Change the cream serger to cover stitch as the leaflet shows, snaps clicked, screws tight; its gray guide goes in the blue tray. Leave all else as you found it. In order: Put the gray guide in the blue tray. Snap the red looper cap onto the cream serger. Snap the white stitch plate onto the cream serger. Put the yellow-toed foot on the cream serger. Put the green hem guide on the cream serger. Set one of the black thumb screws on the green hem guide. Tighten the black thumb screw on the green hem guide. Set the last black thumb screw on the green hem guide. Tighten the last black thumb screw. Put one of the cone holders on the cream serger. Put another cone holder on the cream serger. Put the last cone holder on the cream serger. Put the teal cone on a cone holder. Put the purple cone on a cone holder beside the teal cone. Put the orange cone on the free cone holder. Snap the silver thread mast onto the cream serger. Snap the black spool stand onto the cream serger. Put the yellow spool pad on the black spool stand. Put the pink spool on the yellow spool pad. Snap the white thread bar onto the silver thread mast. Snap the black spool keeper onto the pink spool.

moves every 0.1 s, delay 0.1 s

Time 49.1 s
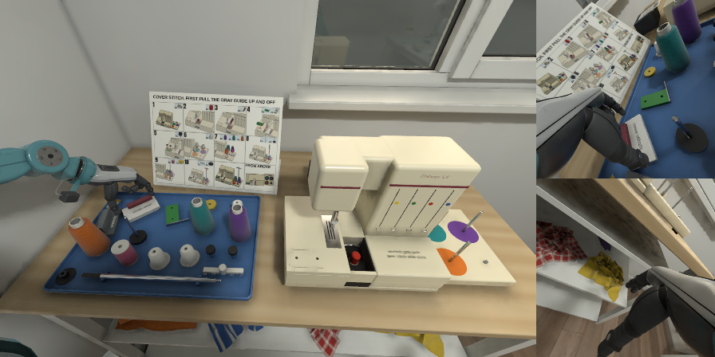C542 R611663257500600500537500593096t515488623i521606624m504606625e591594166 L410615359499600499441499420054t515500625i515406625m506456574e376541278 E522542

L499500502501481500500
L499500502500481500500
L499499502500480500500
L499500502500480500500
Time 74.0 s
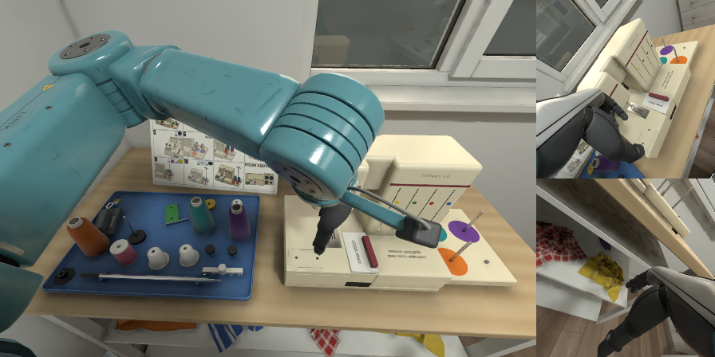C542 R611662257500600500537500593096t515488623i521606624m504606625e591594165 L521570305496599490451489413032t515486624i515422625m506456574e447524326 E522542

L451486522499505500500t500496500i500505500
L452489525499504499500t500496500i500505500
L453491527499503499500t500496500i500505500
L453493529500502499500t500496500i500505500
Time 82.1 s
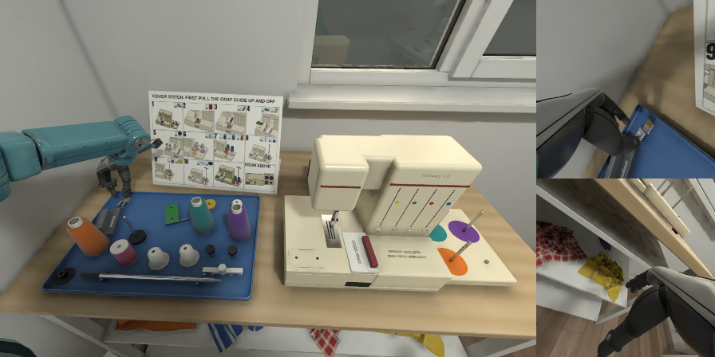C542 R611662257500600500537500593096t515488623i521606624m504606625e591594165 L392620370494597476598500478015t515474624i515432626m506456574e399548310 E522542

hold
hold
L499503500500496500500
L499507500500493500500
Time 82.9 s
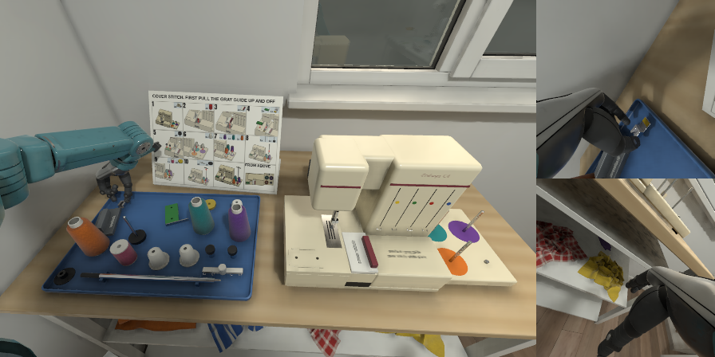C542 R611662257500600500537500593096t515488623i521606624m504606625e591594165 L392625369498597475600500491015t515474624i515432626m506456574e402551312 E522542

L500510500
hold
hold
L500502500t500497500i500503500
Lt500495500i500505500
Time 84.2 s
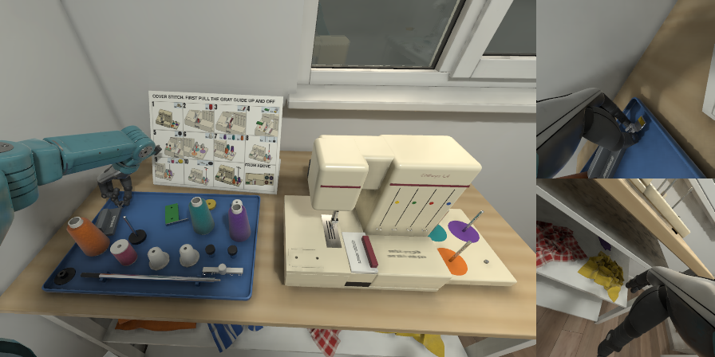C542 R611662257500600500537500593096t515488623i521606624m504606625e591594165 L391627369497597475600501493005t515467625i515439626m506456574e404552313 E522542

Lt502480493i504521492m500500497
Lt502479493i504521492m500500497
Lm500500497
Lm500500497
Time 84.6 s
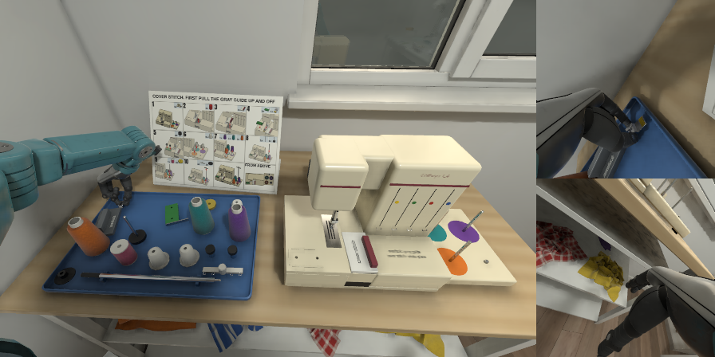C542 R611662257500600500537500593096t515488623i521606624m504606625e591594165 L392627369498597475600501493004t515466624i517440626m506456570e404552313 E522542

Lt503480493m500500497
L501500501
L501489501m500500497
L503475500500502499500
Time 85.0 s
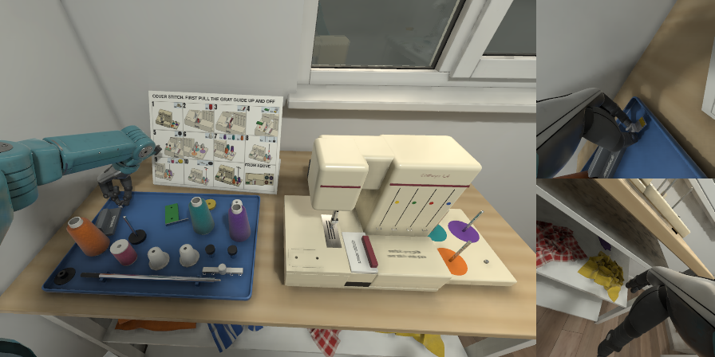C542 R611662257500600500537500593096t515488623i521606624m504606625e591594165 L392626369498597475600500493004t515466624i517440626m507456567e404552313 E522542

L512468498500507499500t503486495i501516494m500500497
L524468497500513499500t503491497i500511496m500500497
L532470496500517500500t503490497i500512496m500499498
L535471495500519500500t502487496i501513496
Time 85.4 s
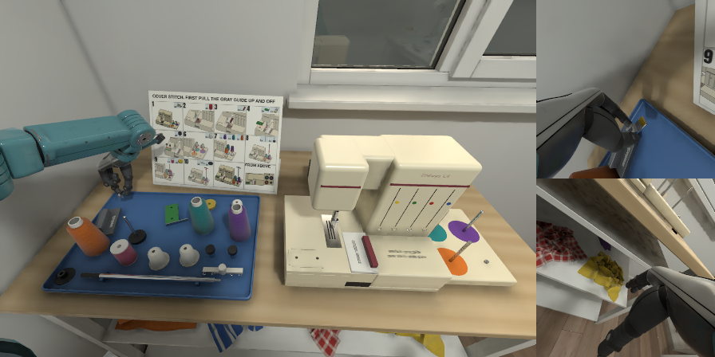C542 R611662257500600500537500593096t515488623i521606624m504606625e591594165 L401612368494597476597500476005t516468624i516440626m507456563e398546309 E522542

L536472495500519499500t502484495i502515495e495487497
L537472495499519499500t501482494i502517494
L537472495499520499500t502481493i503519493
L537472495499520499500t502479492i504521492
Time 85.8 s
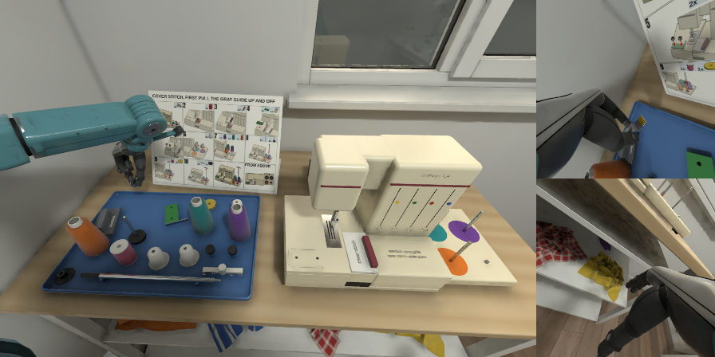C542 R611662256500600500537500593096t515488623i521606624m504606625e591594165 L416600366488597479586499449005t516467624i515440626m507455563e396541308 E522542

L536472495500519499500
L537472495500519499500t502480493
L537472494499520499500t501483494i501518493
L537472493499520499500t501489497i499513496m500500499
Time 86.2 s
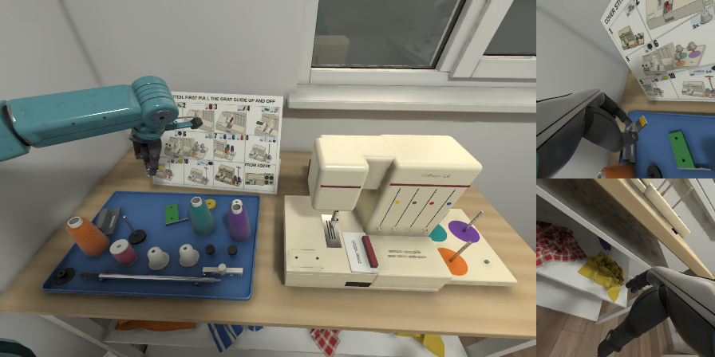C542 R611662256500600500537500593096t515488623i521606624m504606625e591594165 L432587364484597483567498426004t516466624i518439626m507455563e398538309 E522542

L536474492499519499500t501491498i499511497
L536475491499519499500e510488507
L536476490499520500500t502490497
L535477488500520500500i502510497
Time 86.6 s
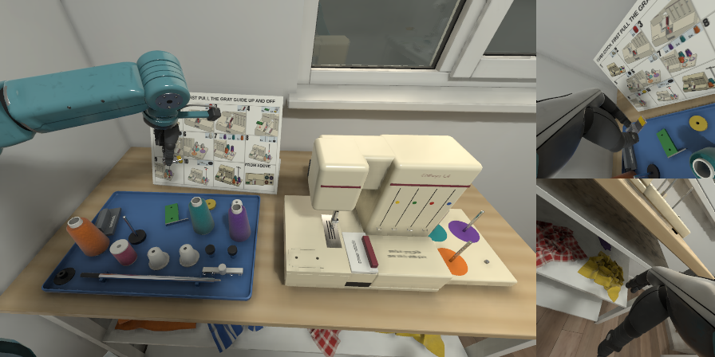C542 R611662256500600500537500593096t515488623i521606624m504606625e591594165 L447576360480597487543497410005t516467625i515439626m507455562e401534312 E522542

L535479486500519499500
L535480484499519499500
L535482482499520500500
L534483481500520500500e512489506
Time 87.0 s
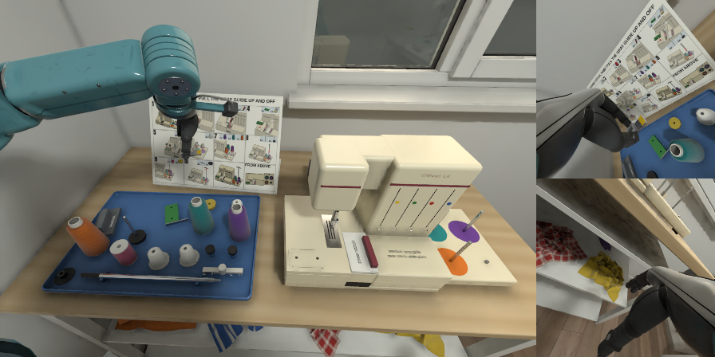C542 R611662257500600500537500593096t515488623i521606624m504606625e591594165 L462568353477597493515497401005t517467624i516439626m507455562e406531315 E522542

L533484479500520499500e513488505
L533485477500519499500e512489505
L533487474500519500500
L533489472500520500500
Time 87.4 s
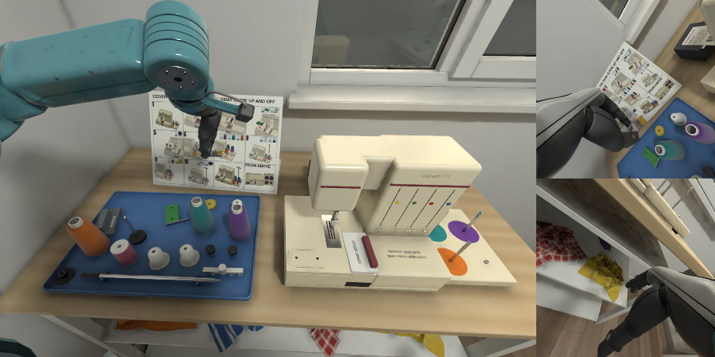C542 R611663257500600500537500593096t515488623i521606624m504606625e591594166 L476562344476597501486498401005t517467624i516439626m507455562e412526318 E522542

L533492470500520500500
L532493468500520500500t500490497i501511496m500500501
L531495467500520500500
L531497467500519499500e520491506
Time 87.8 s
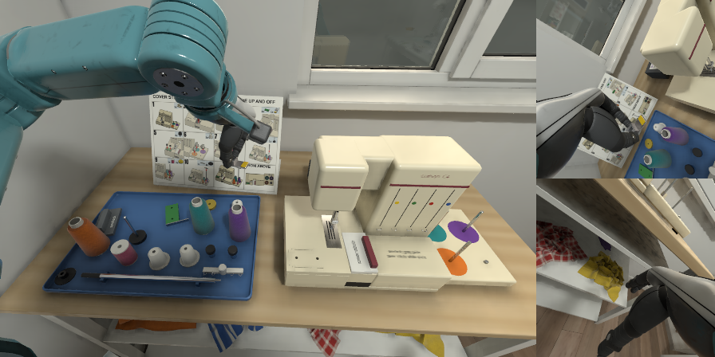C542 R611663257500600500537500593096t515488623i521606624m504606625e591594165 L490559331477597509458498409005t516467624i515439626m507455563e420523321 E522542

L531500468500519499500e521491504
L531503470500520500500t500488496i502513496
L530506474500520500500t500486496i502515496
L530508477500520499500t500488496i502513496
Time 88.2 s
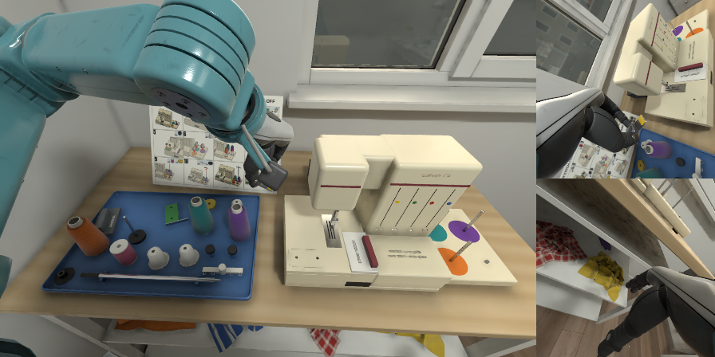C542 R611662256500600500537500593096t515488623i521606624m504606625e591594165 L503559318481597516433499425005t516467624i515439626m507455563e429520323 E522542

L529513481500520499500t501490498i502511497
L530517485500519499500t501490497
L529522490500519499500t501488497i502513496
L528526495500520499500t501486495i502515495
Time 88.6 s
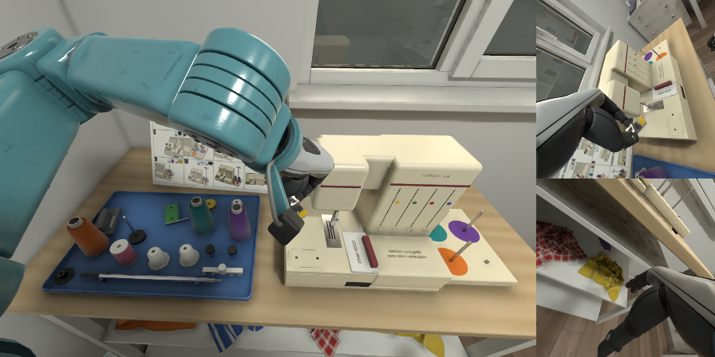C542 R611662256500600500537500593096t515488623i521606624m504606625e591594165 L516566312487597520415500448005t516467624i516439626m507455563e438525326 E522542

L528533501501520499500t501484495i502517494
L528539507501520499500t501482494i503518493e506525503
L527544512500520499500t502480493i504520492
L526546516500520499500i504521492
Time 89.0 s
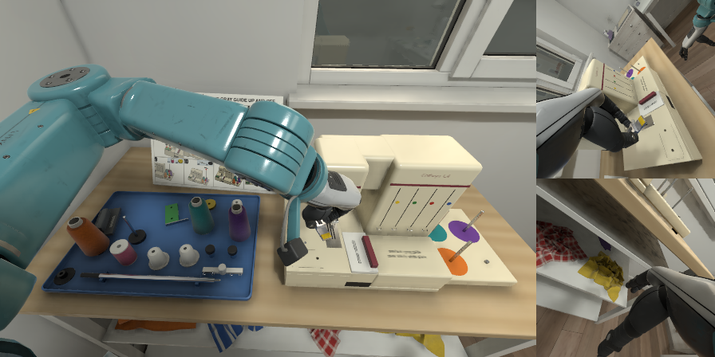C542 R611662257500600500537500593096t515488623i521606624m504606625e591594165 L528582314494597524403500475004t516467624i516440626m507455563e441536327 E522542

L526547517500519499500t502479493
L525545516500518499500
L518538512500513499500
L509529508501508499500
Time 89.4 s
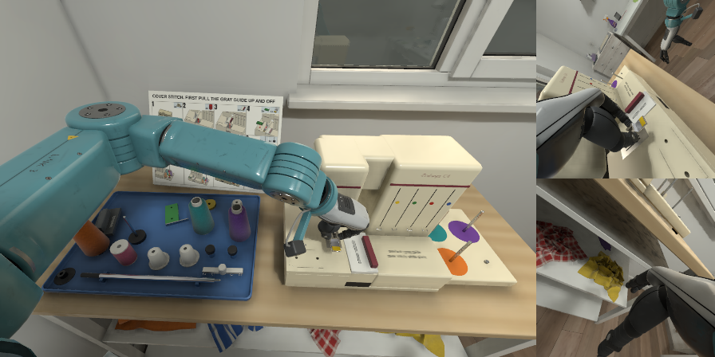C542 R611662257500600500537500593096t515488623i521606624m504606625e591594165 L538599319500597524400500498004t515466624i517440626m507455563e444545327 E522542

L503516504
L501506501500501500500t502483494i501518493
Lt502489497i500513496m500500499
Lt502491497i500510497
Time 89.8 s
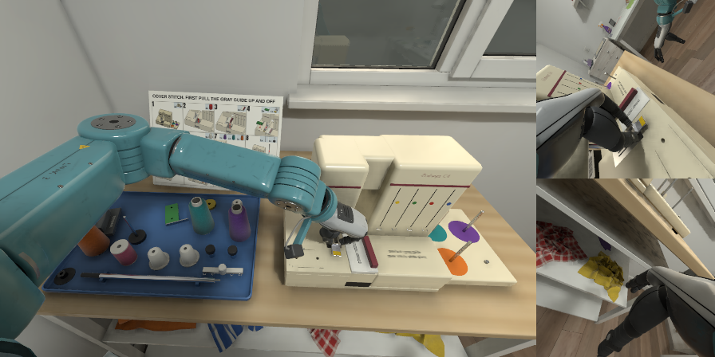C542 R611662257500600500537500593096t515488623i521606624m504606625e591594165 L540605320501597525400501503005t516467624i516440626m507455563e445550327 E522542

hold
L499501500500498500500t501490497
L499502500500497500500
L500502500500497500500
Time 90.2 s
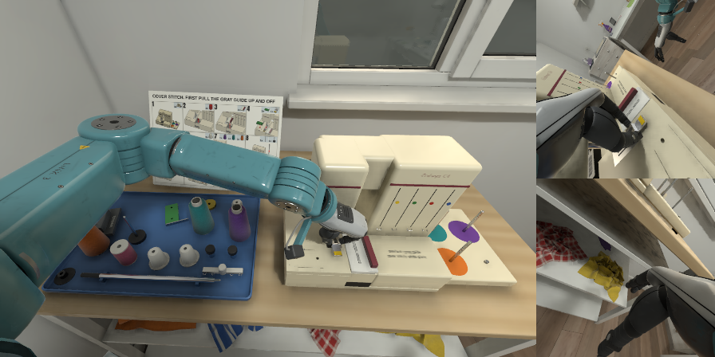C542 R611662257500600500537500593096t515488623i521606624m504606625e591594165 L539605321501597525400501501005t516467624i515439626m507455562e445550327 E522542

L500502500500497500500
L500502500500497500500
L500502500500497500500
hold
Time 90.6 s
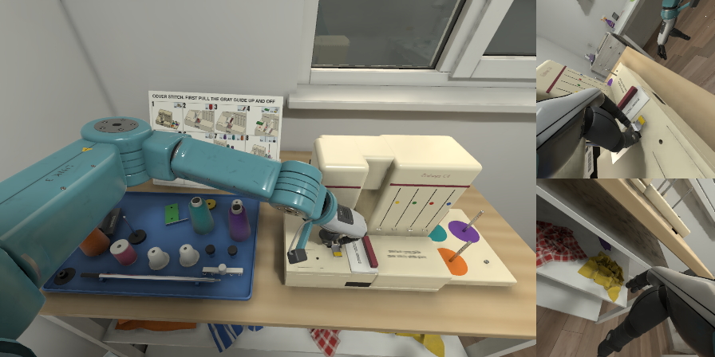C542 R611662257500600500537500593096t515488623i521606624m504606625e591594165 L540606321500597525400501496005t516467624i515439626m507455562e445551327 E522542

hold
Lt500492498i501508498
Lt500497499i500503499
Lt500501500i500499500
L500501500t500501500i500499500
Lt500502500i500498500
Lt500502500i499497500
Lt500506500i499493500m500500502
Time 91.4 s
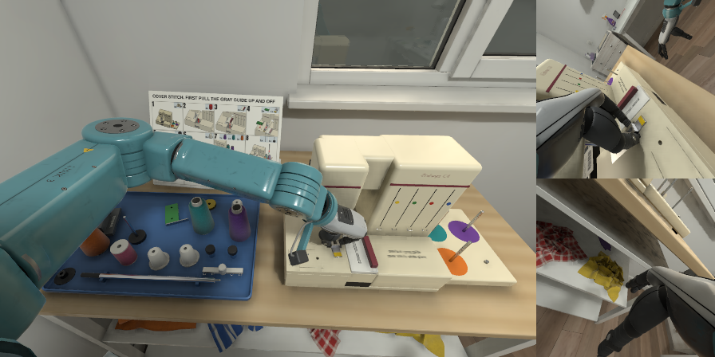C542 R611662257500600500537500593096t515488623i521606624m504606625e591594165 L540606321500597525400501496008t516469625i515438626m507455562e445551327 E522542

Lt500508500i500492499m500500504
Lt499508500i500493499m500503506
Lt499507500i500497499m500500506
L499500500501500500500i500501500m500500506
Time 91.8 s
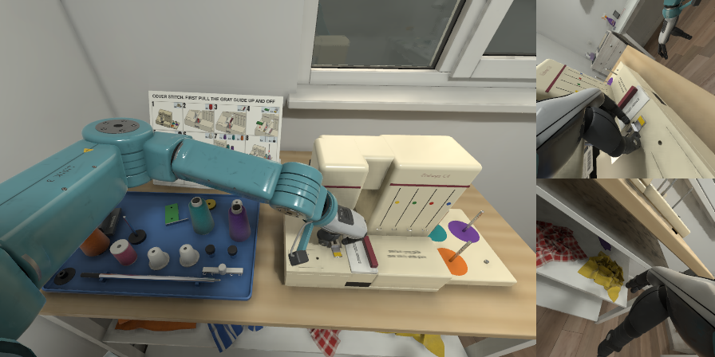C542 R611662257500600500537500593096t515488623i521606624m504606625e591594165 L540606320500597525400501496019t515477624i515429625m507457568e446551327 E522542

L499500498503500500500m500499506
L500500496506499500500t500501500i500502500m500501504
L501501495507498501500t500497500i500502500m499500502e508499500
L501500495507498501500t500496500m499500501e507498501
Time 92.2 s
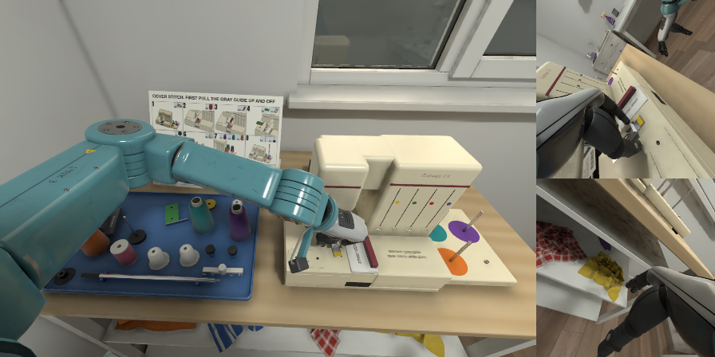C542 R611662257500600500537500593096t515488623i521606624m504606625e591594165 L539606319499595531400500495020t514479624i515431625m507457573e447552327 E522542

L501500495507499501500t501497500
L500500495507499500500i500502500m500500501
L500500495507498500500t501495499i501506499m500500499
L500501494507498501500t501491498i501510498m500500497
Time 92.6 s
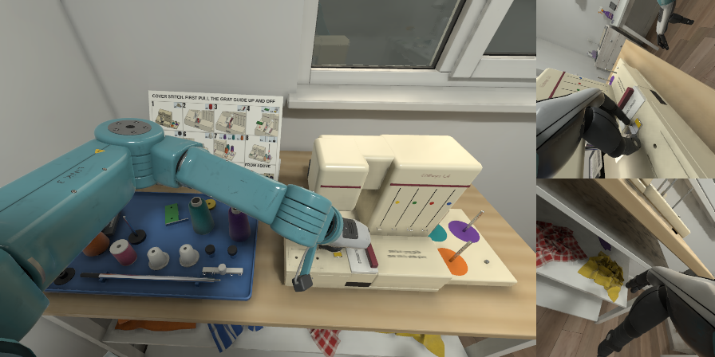C542 R611662257500600500537500593096t515488623i521606624m504606625e591594165 L539606318498591541400501492015t515475624i515433625m506457574e450552326 E522542

L501501495508498501500t500499500i500499500m500500501
L501500495507499501500
L500500492506499501500m500500502
L500500491505499501500
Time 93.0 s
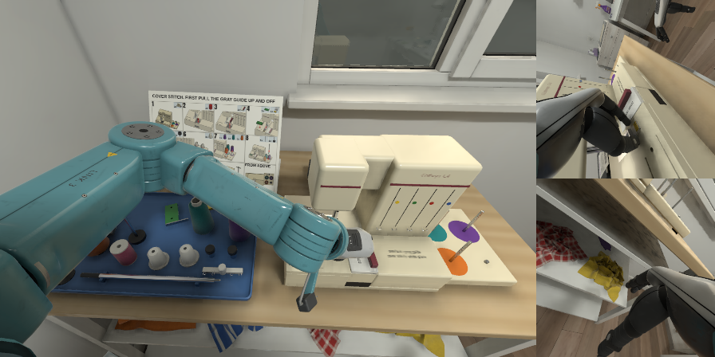C542 R611662256500600500537500593096t515488623i521606624m504606625e591594165 L540606315495587550400500490014t515474624i516433625m506457574e455553326 E522542

L500500494
L500500497
hold
Lt500497500i500502500
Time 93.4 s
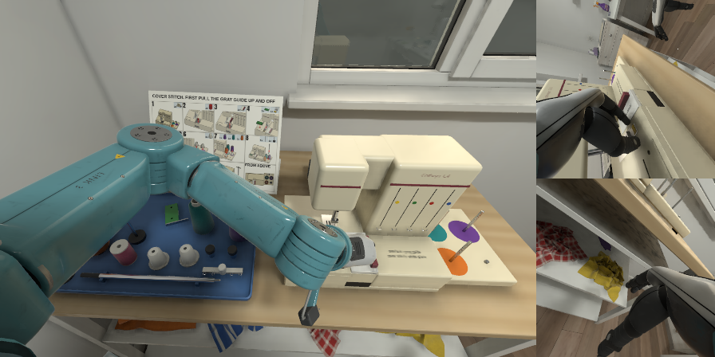C542 R611662256500600500537500593096t515488623i521606624m504606625e591594165 L539606314495585552401500490015t515474624i515433625m506457574e457554326 E522542

Lt500495500i500504500
Li500504500
Lt500496500i500505500
Lt500496500i500505500
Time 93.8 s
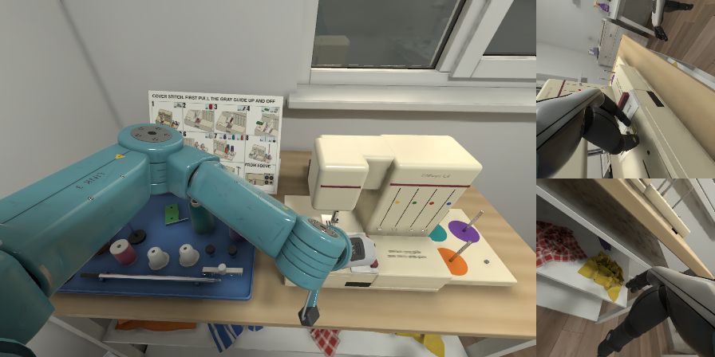C542 R611662257500600500537500593096t515488623i521606624m504606625e591594165 L539606314495585552401500490008t515469624i516437625m506457574e457554326 E522542

Li500505500
Lt500496500i501505500
Lt500496500i501505500
Lt500496500i501505500
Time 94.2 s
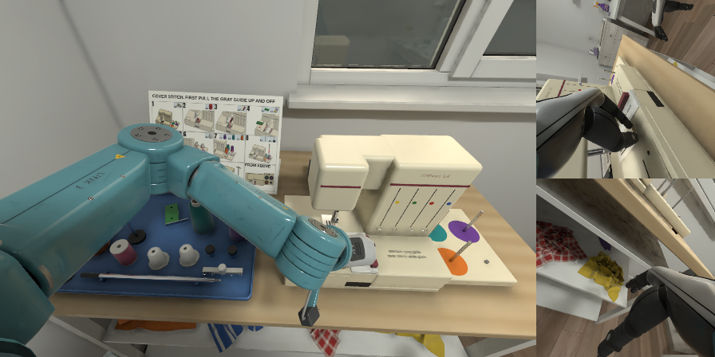C542 R611662257500600500537500593096t515488623i521606624m504606625e591594165 L539606314495585552401500490000t515465624i516443626m506457574e457554326 E522542

Lt500496500i500505500
Lt499496500i500505500
Lt499496500
Lt500496500
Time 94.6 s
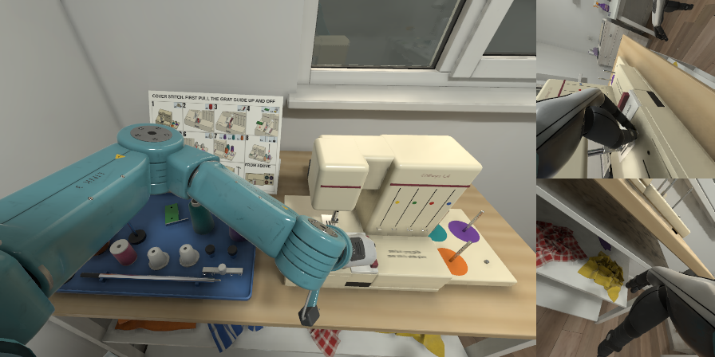C542 R611662257500600500537500593096t515488623i521606624m504606625e591594165 L539606314495585552401500490000t515461624i516447626m506457574e457554326 E522542

Lt500499499i500503499
Lt501495498i501507498m500500499
Lm500500497
hold
L500500501i501506498m500500497
L500501505i501506498m500500497
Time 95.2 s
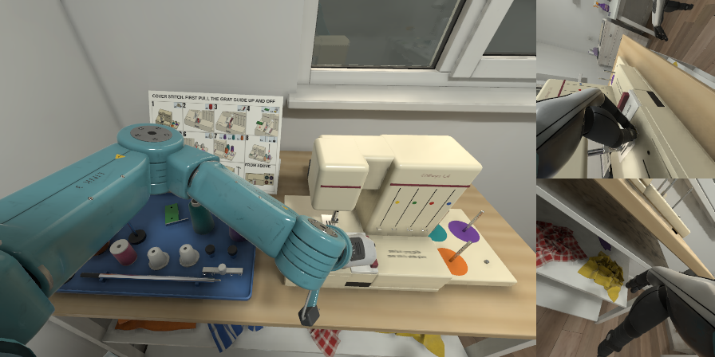C542 R611662257500600500537500593096t515488623i521606624m504606625e591594165 L539606314495585552401500490000t515461624i517449625m506457571e457554326 E522542

L500502510t500494499m500500497
L500502515t500493498i501507497m500500497
L501502518t501492497i502508497m500500497
L500502519t501490497i501509497m500500497
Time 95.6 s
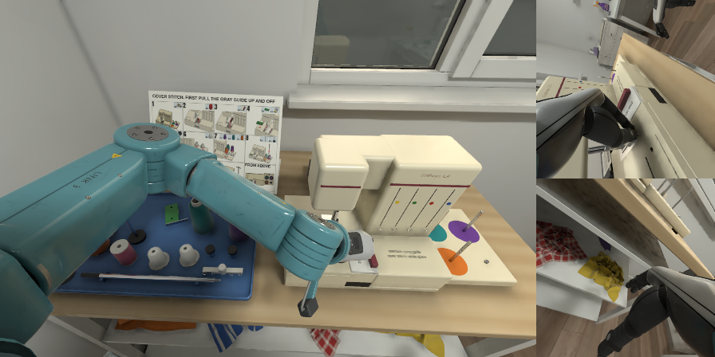C542 R611662257500600500537500593096t515488623i521606624m504606625e591594165 L540606318495585552401500490000t515462625i517449625m506457568e454553326 E522542

L500502518t502489497i502510497e494495501
L500501515t502488496i502511496m500499498e495495501
L500501513t502488496i502512496m500499498e496497501
L500502510e497499501
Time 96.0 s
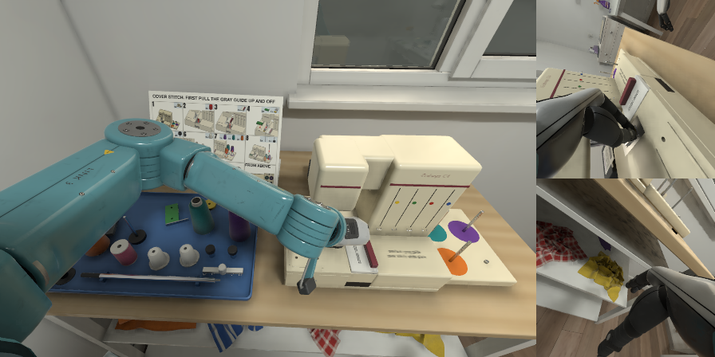C542 R611662257500600500537500593096t515488623i521606624m504606625e591594165 L540606325495585552401500490000t515461625i518450625m506456565e452552327 E522542

L499502509m500499498
L499502507
hold
hold
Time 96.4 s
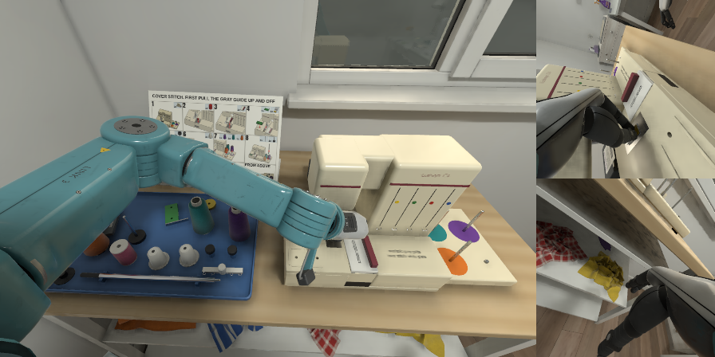C542 R611662257500600500537500593096t515488623i521606624m504606625e591594165 L540606327495586552400500490000t515462625i517451625m506455563e452551327 E522542

hold
L499502502500498500500
hold
L499502503501497500500
L499502502501497501500
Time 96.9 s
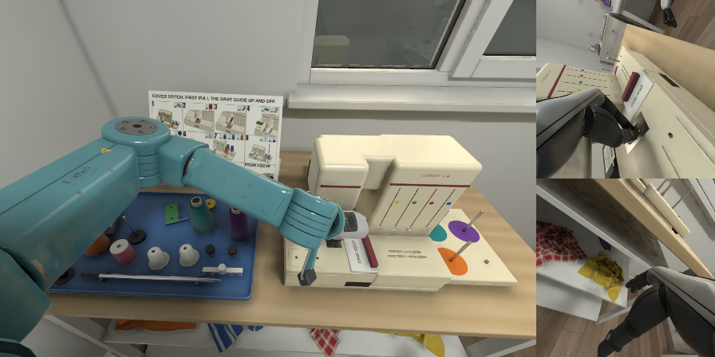C542 R611662257500600500537500593096t515488623i521606624m504606625e591594165 L540606327495586552401501489000t515462625i517451625m506455562e452551327 E522542

L499502503500497501500
hold
L498502502500497500500
hold
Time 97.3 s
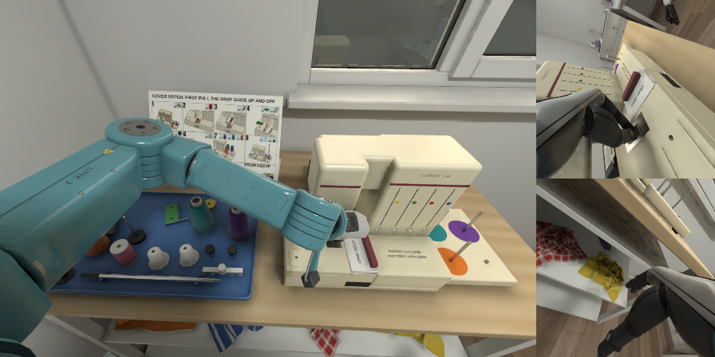C542 R611662257500600500537500593096t515488623i521606624m504606625e591594165 L540606327493585551401500485000t515462625i517451625m506455562e453552326 E522542

hold
L498495493
L497488484
L499481483500499500500t501493499i500501500m500500502
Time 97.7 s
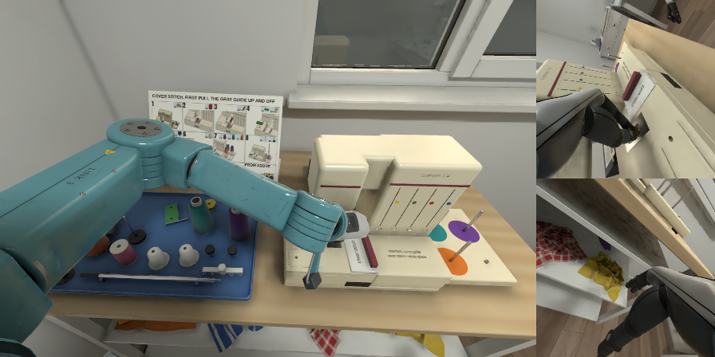C542 R611662256500600500537500593096t515488623i521606624m504606625e591594165 L540605326492585551401500484000t514461625i517452624m506455562e454552326 E522542

L500480489t501493498i500502499m500501504
L500488495t501493499i500501500m500501506
L500496499t501496499i500499500m500501506
Lm500501506
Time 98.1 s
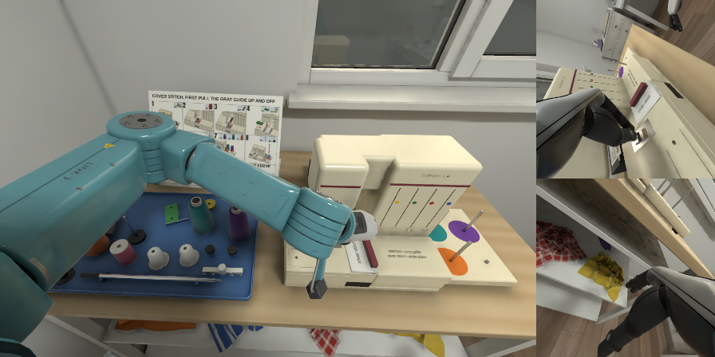C542 R611662256500600500537500593096t515488623i521606624m504606625e591594165 L540598321491585551401500483000t514461625i517451625m506456566e455549327 E522542

Lm500500505
hold
Lt501497500i500498501m500500502
Lt501506501i499487503m500500509
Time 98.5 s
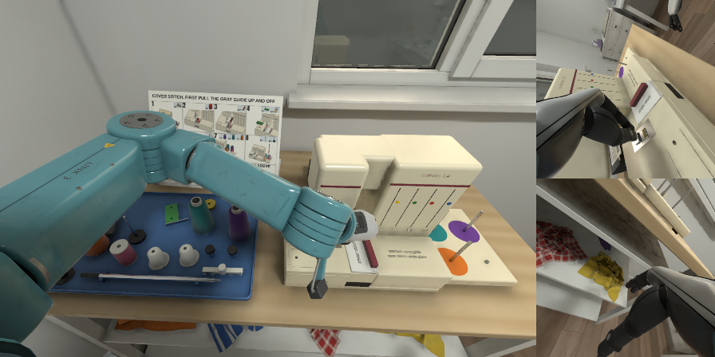C542 R611662256500600500537500593096t515488623i521606624m504606625e591594165 L540598321491585551401500483000t514461625i517450625m506456573e456549326 E522542

Lt500522503i500469504m499494528
Lt500541500i504454501m499469547
Lt501537499i506461498m500446542
Lt502526497i503473496m501450525
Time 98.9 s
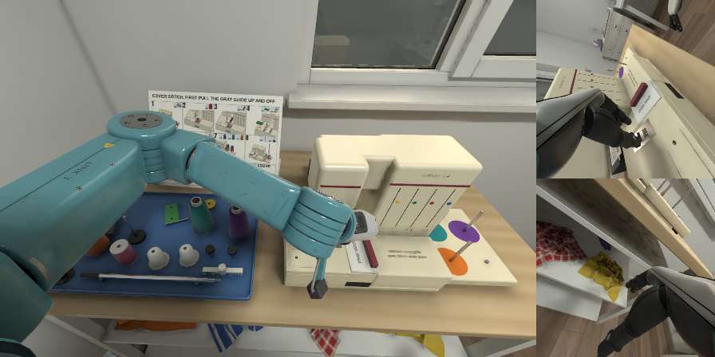C542 R611662256500600500537500593096t515488623i521606624m504606625e591594165 L540598321491585551401500483028t514480628i517423629m505451601e456549326 E522542

Lt501518496i504485496m501469506
Lm501483500
Lt499507498i503494498m501490499
hold
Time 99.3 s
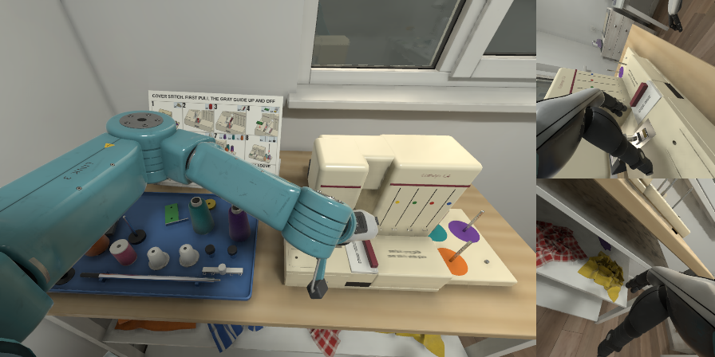C542 R611662256500600500537500593096t515488623i521606624m504606625e591594165 L540598321491585551401500483096t516511624i523399626m506398626e456549326 E522542

L496498498500502500500t500495501i501502500m500506500
L486493494498505500500t500489501i500508500m500512500
L473487492496509500500t500489501i500509500m500512500e464487503
L460484492494512500500t500487500m500512500e447483500
